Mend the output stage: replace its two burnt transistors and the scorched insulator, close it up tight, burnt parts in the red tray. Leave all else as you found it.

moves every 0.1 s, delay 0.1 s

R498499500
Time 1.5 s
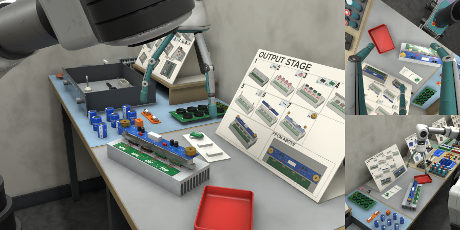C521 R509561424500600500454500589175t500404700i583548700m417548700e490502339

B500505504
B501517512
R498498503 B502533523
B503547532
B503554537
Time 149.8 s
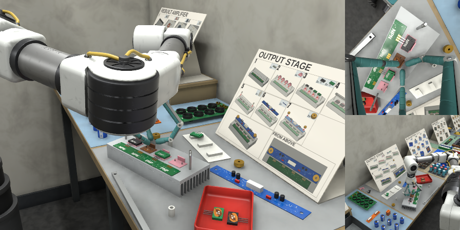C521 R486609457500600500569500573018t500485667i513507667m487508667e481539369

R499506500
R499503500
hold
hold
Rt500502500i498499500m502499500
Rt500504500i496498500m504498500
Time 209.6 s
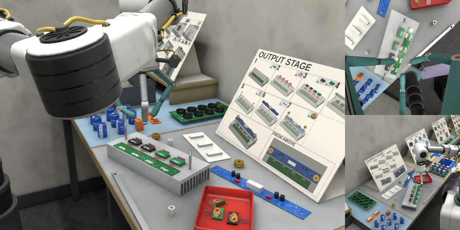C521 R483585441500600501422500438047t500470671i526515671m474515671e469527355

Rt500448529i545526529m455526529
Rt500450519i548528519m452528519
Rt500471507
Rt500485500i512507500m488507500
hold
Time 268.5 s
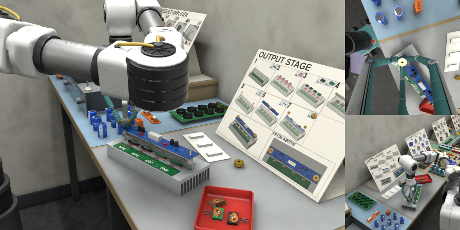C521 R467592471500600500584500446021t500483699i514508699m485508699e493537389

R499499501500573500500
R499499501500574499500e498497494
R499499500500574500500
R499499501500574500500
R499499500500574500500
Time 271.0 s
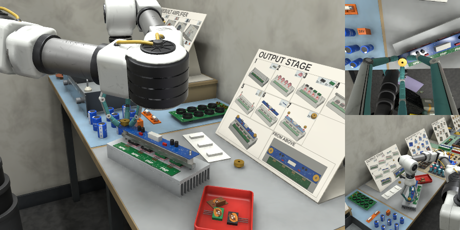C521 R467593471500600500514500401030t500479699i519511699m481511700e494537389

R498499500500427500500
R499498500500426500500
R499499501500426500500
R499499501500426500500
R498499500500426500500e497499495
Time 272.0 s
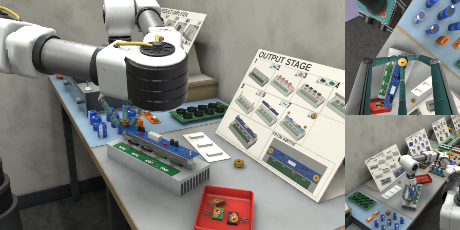C521 R467593471500600500569500572031t500478699i519511699m481511700e493538388

R499498501500430500500m505498500
R499498501500451500500t500504500i496498500m504498500
R498499501500475500500t500504500i501500500m499501500
R498499500t500502499i497498499m504498498
Rt500506498i492494497m511494496
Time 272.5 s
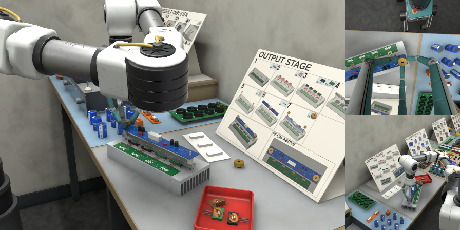C521 R467593471500600501500499600024t500482700i516510700m483509700e493538388

Rt500507497i489493496m514493495
R498499501500504499500m512494496
R498499500500525499500t500508498i490495497
R498499500500548500500
R499499500500566500500t500507498i490496497m511492496
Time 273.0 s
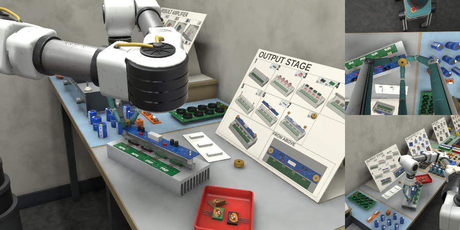C521 R467593471500600501524499597021t500483699i515508699m485509699e493538389

R499499501500572500500e498497497
R499499501500574500500t500508498i487496496m512490496
R498498501500574500500t500510497i486495495m513490495
R498499500500574500500t500511496i485495495m515489494
R499499500500574500500
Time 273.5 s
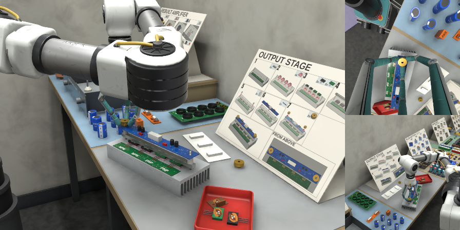C521 R467593471500600500598500522021t500483699i515508699m485508699e493538389

R499499500500574500500e498497495
R499498500500574500500
R499498500500574500500
R498498500500574500500
R498499500500574500500
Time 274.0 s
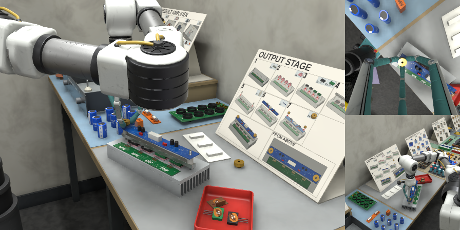C521 R467593471500600500562500422021t500483698i514508699m485508699e493537389

R498499500500574499500e498497495
R498499500500574499500
R498498501500573499500
R499499501500573500500
R499499501500574500500i485495495m515488494
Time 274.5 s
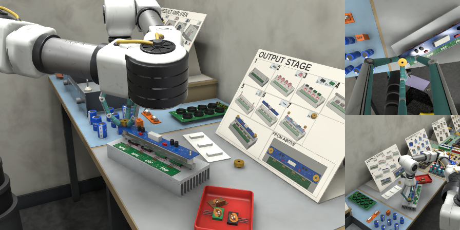C521 R467593471500600500457500410021t500483698i514508699m485508699e493537389

R499498500500574500500e498497494
R498498500500574500500
R498498500500574500500
R498499501500574500500
R499499501500574499500
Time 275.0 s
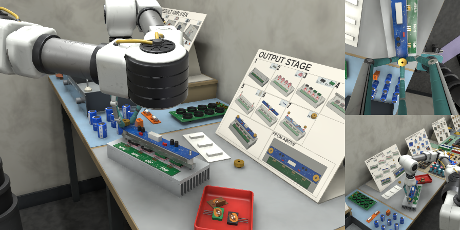C521 R467593471499600500401499489021t500483698i514509699m485508699e493537388

R499499501500566499500t500508498i489496496m511491495e498497496
R499498501500524500500t500503500i496498499m504497499
R499498501500477500500t500499500i501500500m499500500
R499499500500442500500t500499500i501501500m499501500
R499499500500429500500t500498500i501500500m498502500
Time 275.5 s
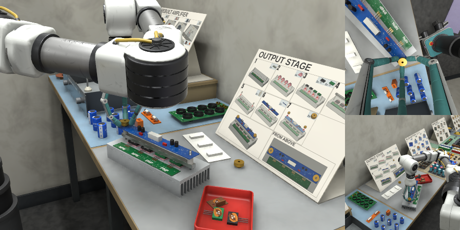C521 R467593471500600500402500519024t500481699i516511699m483508700e493536388

R498499500500427500500t500498500
R498499500500426500500e498499497
R498499501500426499500i502501500m498501500
R499499501500426499500
R498499500500426500500m499501500
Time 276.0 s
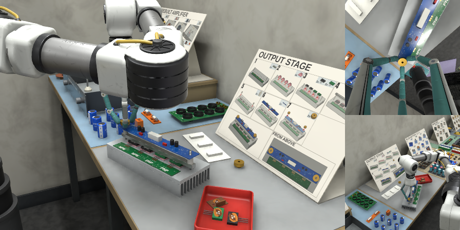C521 R467593471500600500440500420029t500480699i518511699m481510700e493537389

R499499500500426500500t500499501i501500500
R499498500500426500500e498499496
R499498501500427500500
R498499501500427500500
R498499501500426500500
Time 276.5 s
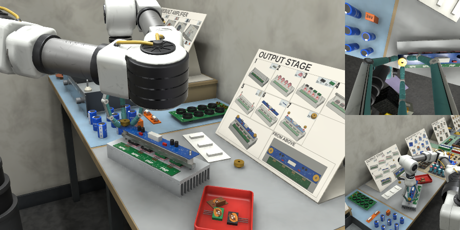C521 R467593471500600500535500406030t500478700i519511699m481511700e493537389

R498499500500426500500t500499500
R498499500500426500500e498498494
R499499500500426500500
R499499500500426500500
R499498500500426500500
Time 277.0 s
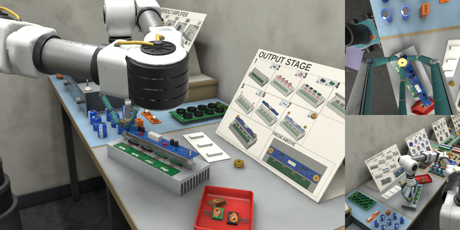C521 R467593471500600500600500503031t500477700i519511699m481511700e493537389

R498499500500427500500
R498499500500427500500
R498499500500426500500t500503500i498499500m503499500e498499495
R499499500500426500500t500505500i496498500m505498500
R499499501500430500500t500505500
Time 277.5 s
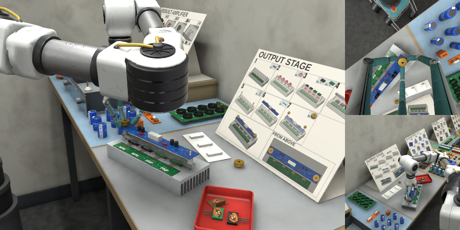C521 R467593471500600500541500591026t500480700i517510699m483510700e493538388

R498499501500451500500t500505500i496498500m505497500
Rt500502499i498498499m503498499
Rt500507497i493495497m509495496
Rt500510496i490492496m512494495
Rm512495496
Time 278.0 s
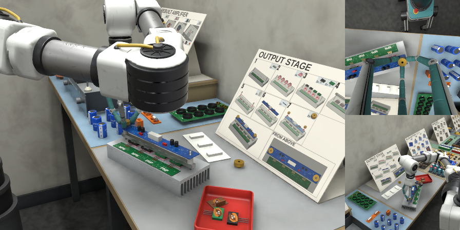C521 R467593471500600500500500600022t500482699i514510699m485508699e493538389

R499498500500504500500i491492497
R499498500500524500500
R498498500500548500500e497497496
R498498501500566499500
R498498501500572499500
R498499501500573500500t500510497i487493495m510491496
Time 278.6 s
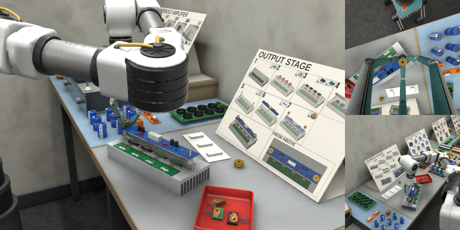C521 R467593471500600500544500590021t500483699i516508699m487510699e493538389

R499499501500574500500t500511497i486493495m512489495e499498496
R499498500500574500500t500512496i484494494m513488494
R499498500500574500500
R498498500500574500500m513488494
R498498500500574500500
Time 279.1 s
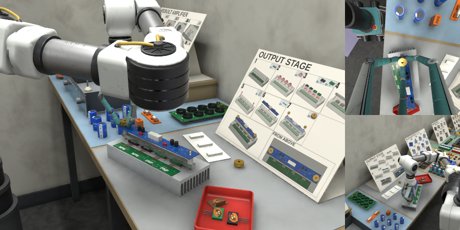C521 R467593471500600500599500489021t500483699i515507699m486510699e493538389

R498498500500574500500e498497495
R499499500500574500500
R499498500500574500500
R498498500500574500500m513487494
R498498501500574499500
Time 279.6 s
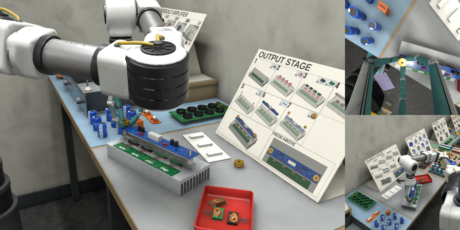C521 R467593471499600500533500406021t500483699i515508699m486509699e493537388

R498498501500574499500e498497496
R498498501500574500500
R499498500500574500500
R499499500500574500500i485494495m513486494
R499498501500573500500
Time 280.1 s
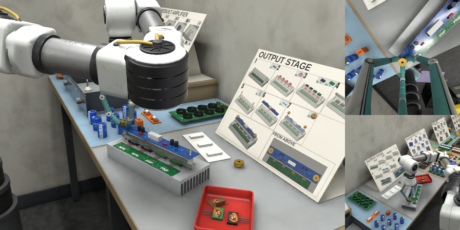C521 R467593471500600500429500429021t500483699i514508699m486509699e493537388

R498498501500573500500e498497496
R498498501500574500500
R499498501500574500500
R499499501500566500500t500509498i489495496m510490496
R499498501500524500500t500503499i496498499m503497499
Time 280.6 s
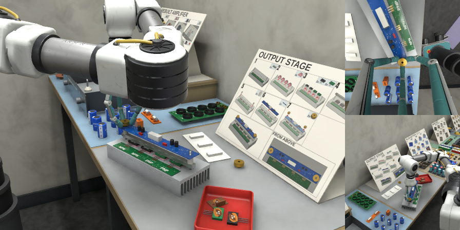C521 R467593471500600501405500532021t500483699i514509699m485509699e493537388

R499498501500477500500t500499500i501500500m499500500
R499499501500442500500t500499500i501501500m499501500e498498496
R498499500500430500500t500498500i501500500m498501500
R498499500500427499500t500498500i501500500m498502500
R498499500500426499500
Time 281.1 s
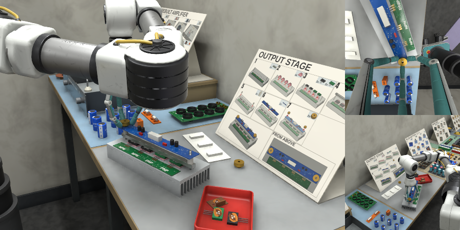C521 R467593471499600501401499486026t500480699i517510700m483510700e493537388

R499499500500426500500
R499499500499426500500i501500500e499499497
R499499500500426500500m499501500
R498498501500426500500t500499501i502500500
R498499500500426500500m499500500
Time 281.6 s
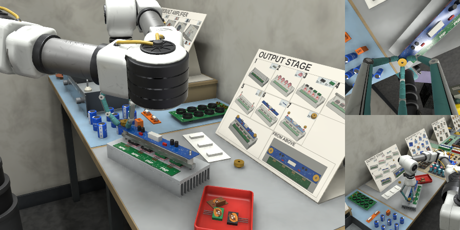C521 R467593471499600500470500405029t500479699i518511700m482511700e493537389

R498499500500426500500t500499500
R499499500500427500500
R499498500500427500500e498498495
R499499500500426500500
R498499501500426500500
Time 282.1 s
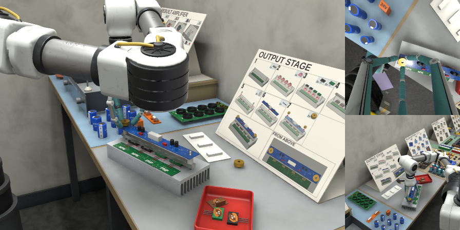C521 R467593471500600499564500423031t500478699i519511700m481511700e493538389

R498499501500426500500
R498499501500426500500
R499499500500426500500e498499494
R499499500500426500500
R499498500500427500500
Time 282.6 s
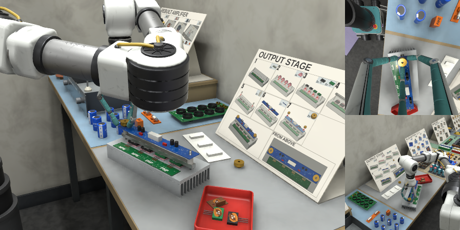C521 R467593471500600500597500525031t500478699i519511700m481511700e493538389

R498498500500427500500t500502500i497499500m503498500
R498499500500426500500t500504500i495498500m505497500e497499495
R498499500500430500500t500504500i495498500m505497500
R499499501500451500500t500504500i495497500m501500500
R499499501500475500500t500501500i498498499m503499499
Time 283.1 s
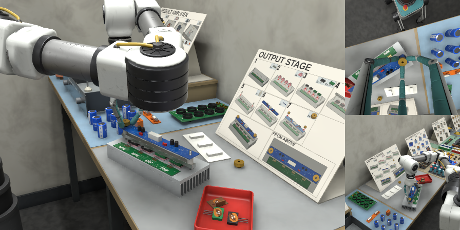C521 R467593471500600501512499599024t500481699i515510700m484509700e493538388

Rt500505498i493494497m509496497
Rt500510497i488490495m514492495
R498499500t500509497i490491496m511494496
hold
hold
Ri490491496
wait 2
R497499499500525500500
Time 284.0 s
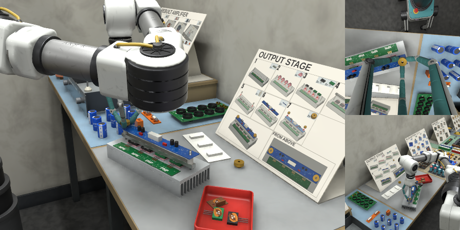C521 R467593471500600501500499600021t500482699i514510700m486508699e493538388

R497499500500550500500i491490496
R497499500500568500500i490490495m511493496
R498498500500572500500t500509497i488489494m512491495e498498497
R498498500500574500500t500511497i486488494m514490495
R498498500500574500500i485488494m514490494
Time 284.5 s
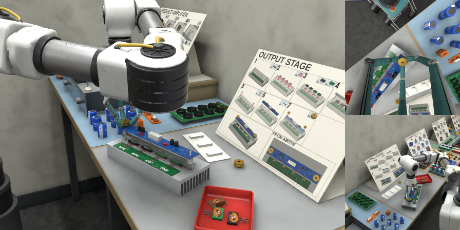C521 R467593471500600500578499562021t500483699i515509699m486508699e493538389

R497499500500575500500
R498499501500574500500e499497496
R498498501500574500500i485488494m513490495
R498498501500574500500
R498498501500575500500
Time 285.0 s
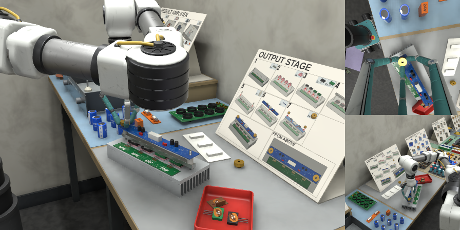C521 R467593471500600500594500467021t500483699i515509699m487508699e493537389

R498499501500574500500
R498499501500574500500e498498494
R498499501500574499500
R499498501500574499500
R499499501500574499500t500512496m512490495
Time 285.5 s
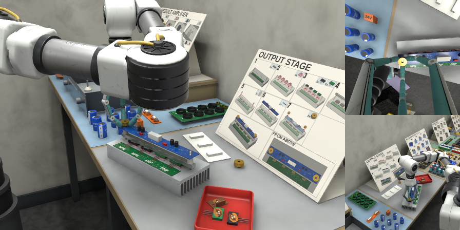C521 R466593471500600500511500401021t500482699i515508699m487508699e493537389

R499499500500574500500
R499499500500574500500e497497493
R499498500500574500500
R499498500500574500500
R499499500500574500500
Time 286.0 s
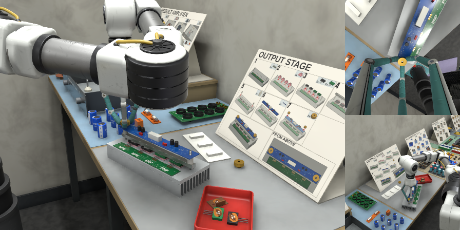C521 R466593471499600500415500447021t500482699i515508699m486507699e493537388

R499499500500574500500
R499499500500574500500e497497496
R499499499499565500500t500509497i489491495m509492496
R499498499499524500500t500503499i496497499m503497499
R498499499500477500500t500499500i501500500m499500500
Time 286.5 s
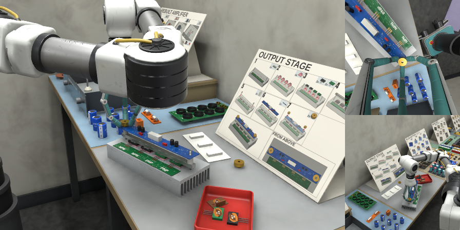C521 R466593471500600500412500548021t500482699i514509699m485508699e493536388

R498499500500442500500t500499500i502500500
R498499500500429500500t500498500i503500500m499501500
R499498500500426500500t500497500i502501500m500502500e499499497
R499498500500426500500
R499498500500426499500t500499500
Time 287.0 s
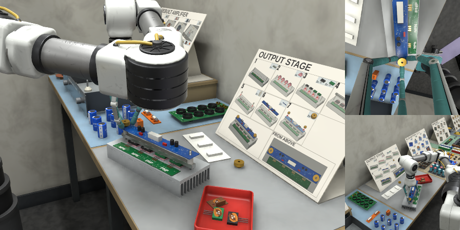C521 R466593471499600500407499464027t500479699i517510700m483509700e493537388

R498499501500426499500t500501500
R498499501500426500500i501500500m498501500
R498499501500427500500m498502500e498499496
R499499500500427500500t500499501
R499499500500426500500
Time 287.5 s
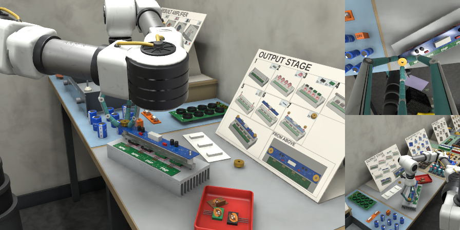C521 R466593471500600500502500400030t500479699i518511700m481511700e493537389

R498499500500426500500t500499500
R498499501500426500500
R498499501500426500500e498499496
R498499500500426500500i501501500
R499499500500427500500
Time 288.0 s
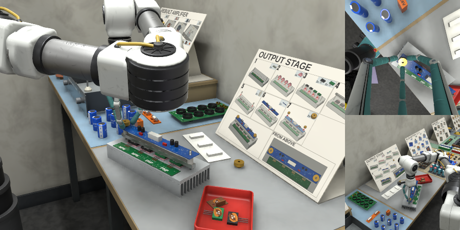C521 R466593471500600500591500459031t500478699i519511700m481511700e493537389

R499499500500427500500
R499499500500426500500
R499499501500426500500e498499495
R499498500500426500500
R499498501500426500500t500502500i497498500m503498500
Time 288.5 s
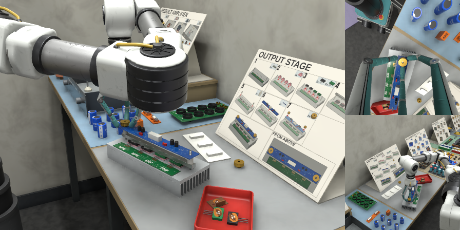C521 R467593471500600500577500564032t500478699i519511700m481511700e493538388

R498499500500426500500t500504500i495497500m505497500
R498499500500430500500t500504500m505497500
R498499500500451500500t500504501i495497500m501500500
Rt500504500i499499499
Rt500501500i498498499m503499499
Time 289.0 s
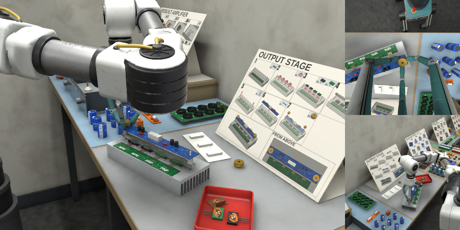C521 R466593471500600501501499600024t500483700i515510700m483509700e493539388

Rt500505498i493495497m510495497
Rt500509496i486492495m516491494
Rt500508497i487493496m514493495
hold
R498498501500512499500e499496496
R498499501500534499500i488494496
R499499501500554500500i487495496
